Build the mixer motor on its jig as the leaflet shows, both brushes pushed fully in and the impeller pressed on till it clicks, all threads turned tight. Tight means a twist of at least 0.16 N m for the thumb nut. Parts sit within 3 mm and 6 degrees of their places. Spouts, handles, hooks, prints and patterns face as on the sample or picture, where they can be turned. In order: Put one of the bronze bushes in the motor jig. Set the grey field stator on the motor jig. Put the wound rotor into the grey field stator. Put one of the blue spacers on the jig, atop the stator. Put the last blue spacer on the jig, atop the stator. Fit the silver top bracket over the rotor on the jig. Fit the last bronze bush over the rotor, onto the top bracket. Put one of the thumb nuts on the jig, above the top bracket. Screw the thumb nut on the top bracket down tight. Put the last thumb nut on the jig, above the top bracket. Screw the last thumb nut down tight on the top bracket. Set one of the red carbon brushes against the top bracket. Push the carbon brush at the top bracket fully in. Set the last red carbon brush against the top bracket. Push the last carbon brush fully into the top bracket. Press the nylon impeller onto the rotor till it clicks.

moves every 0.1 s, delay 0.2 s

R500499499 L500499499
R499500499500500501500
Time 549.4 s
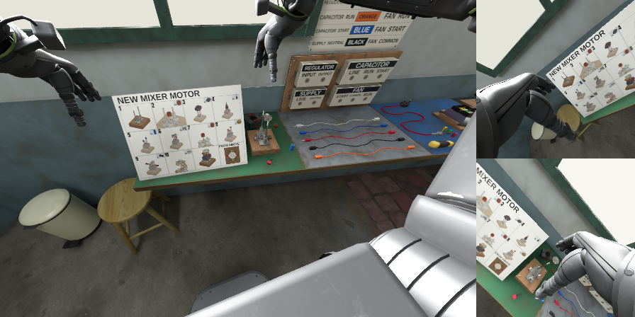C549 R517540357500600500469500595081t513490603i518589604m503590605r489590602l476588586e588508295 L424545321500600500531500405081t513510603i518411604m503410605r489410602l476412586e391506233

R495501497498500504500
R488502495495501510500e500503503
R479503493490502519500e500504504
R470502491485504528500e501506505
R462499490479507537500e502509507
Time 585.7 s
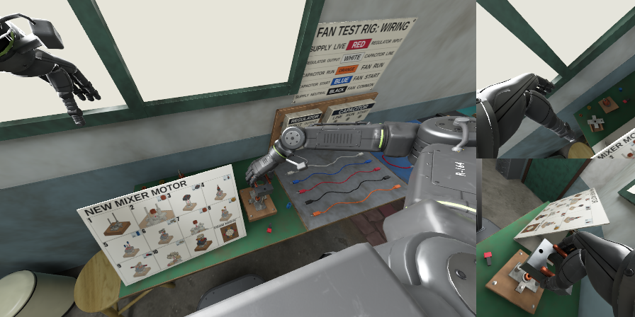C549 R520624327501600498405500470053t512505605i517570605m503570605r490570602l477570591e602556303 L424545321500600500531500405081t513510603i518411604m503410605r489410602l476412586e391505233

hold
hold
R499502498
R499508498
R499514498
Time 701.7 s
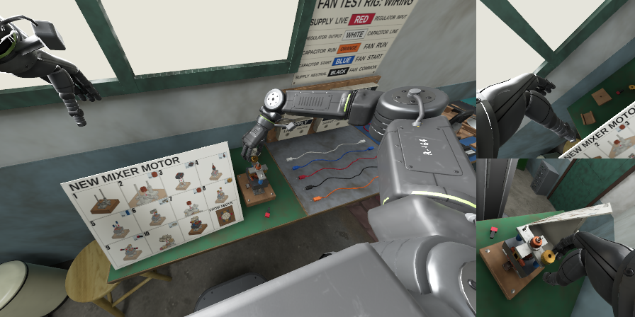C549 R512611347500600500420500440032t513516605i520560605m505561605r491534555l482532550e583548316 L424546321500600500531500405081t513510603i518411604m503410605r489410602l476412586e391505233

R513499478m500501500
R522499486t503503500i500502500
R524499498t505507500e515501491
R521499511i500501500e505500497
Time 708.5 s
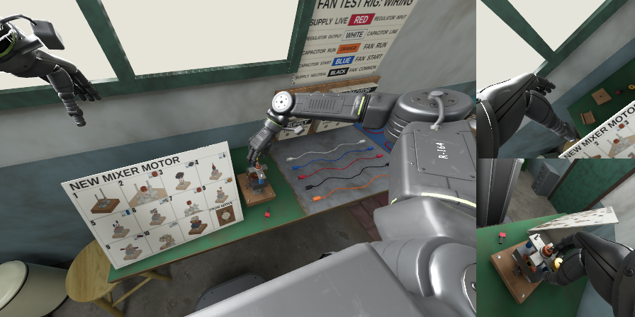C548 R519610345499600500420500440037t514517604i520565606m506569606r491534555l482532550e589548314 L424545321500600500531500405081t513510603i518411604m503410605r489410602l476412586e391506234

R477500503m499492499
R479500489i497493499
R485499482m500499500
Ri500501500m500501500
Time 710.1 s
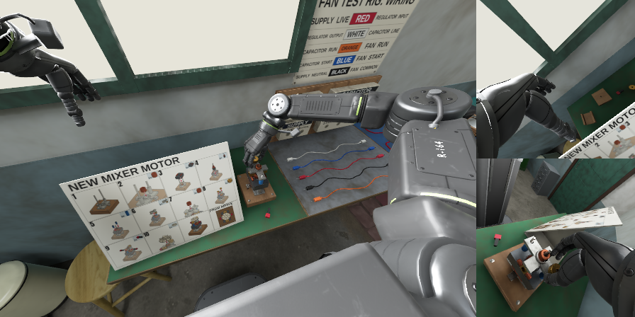C549 R517611341500600501420500440032t515519604i520563605m505563605r491534555l482532550e590547313 L424545321500600500531500405081t513510603i518411604m503410605r489410602l476412586e391505233

R495501525t496496500i500494500
R493501520i500492500
Ri500496500m499492499
Rm499491498
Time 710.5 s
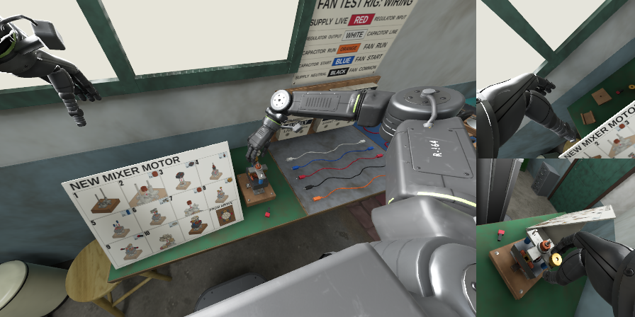C548 R518611348500600499421499439039t513517604i524569606m506568606r491534555l482532550e586547316 L423545321500600500531500405081t513510603i518411604m503410605r489410602l476412586e391506234

Ri496490499m499491498
Ri494489499m500490498
Ri494487498
Ri494490499m501494499
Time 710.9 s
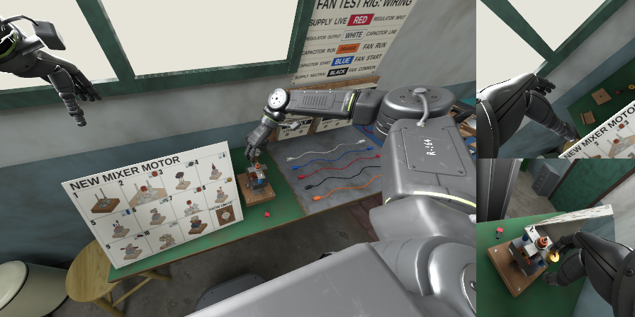C548 R517611348500600500421500439038t513516604i524569606m505565605r491534555l482532550e585547317 L423545322500600500531500405081t513510603i518411604m503410605r489410602l476412586e391506235

R499500501501498500500i496497499m500498499
R498500497501493500500t500505499i496496499m500497499r500500499l501501499
R496500492501488500500t500510499i497493500m500495499r500500497l501500498
R494500487500485500500t501511498i497492500m500494499l501500498
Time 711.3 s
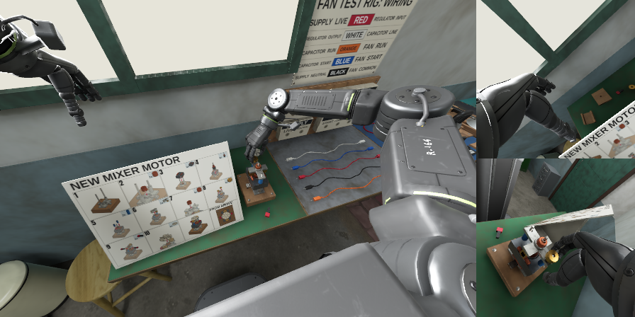C549 R517611348500600500424500435036t513518604i521570605m505563605r491534555l482533550e584547316 L423545321500600500531500405081t513510603i518411604m503410605r489410602l476412586e391506234

R495500487500487500500t501509499i498492500m500494499l501500498
Rt500507499i499494499m500494499r500500498l501500498
Rt499491502i501498500m501503501r500500502l500500501
Rt500491501r500500502l500500502
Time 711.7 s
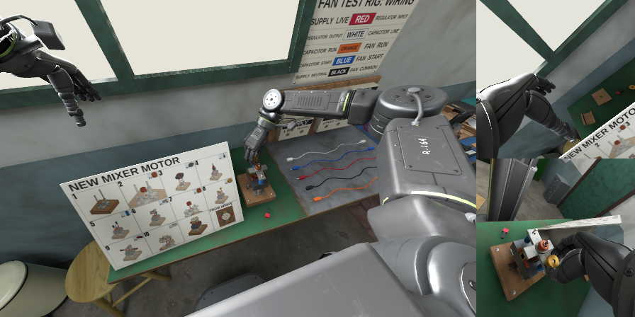C549 R515611344500600500432500427021t513525603i519561605m505557604r492534552l483533548e583548317 L424545321500600500531500405081t513510603i518411604m503410605r489410602l476412586e391505233

Rt500491501m501506501
Rt500497500m500502500r500500502l500500501
R500499499l500500501
Rt500502500m500499500r500500501
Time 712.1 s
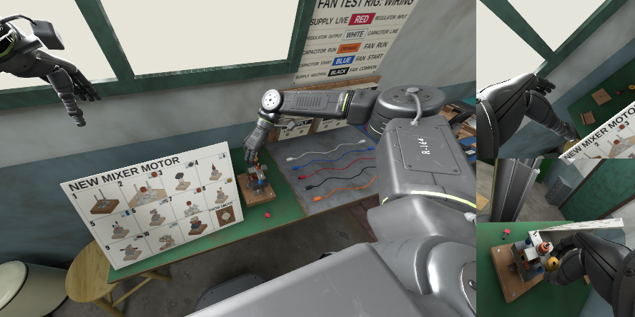C549 R515611344500600500433500426032t512516605i520561605m506562605r492534555l482533550e583548317 L424545321500600500531500405081t513510603i518411604m503410605r489410602l476412586e391506233

Rt500504500i500497500m500497500
Rt500505500i500495500m500495500
Rt500505500m500495500
Rt500504500i500495500m500495500
R500499499t500504500i500495500m500495500
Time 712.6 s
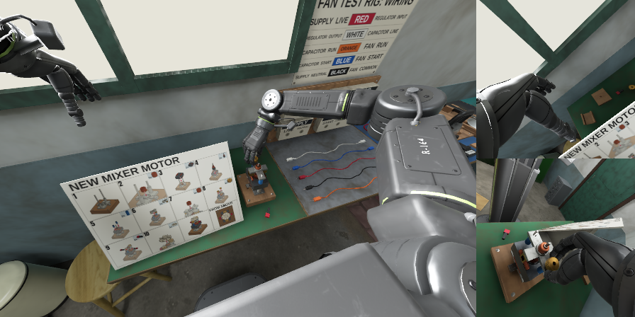C549 R515611344500600500433500426023t513521604i520557605m506557605r492534556l482533550e583548317 L424545321500600500531500405081t513510603i518411604m503410605r489410602l476412586e391506233

Rt500499500i500495500m499500500
Rt500507498i499497499m500497499
Rt501517494i498493497m499493496r500500498l500500498
Rt502524491i498490496m500489495
Rt501518494i498492497m500492496r500500497l501500498
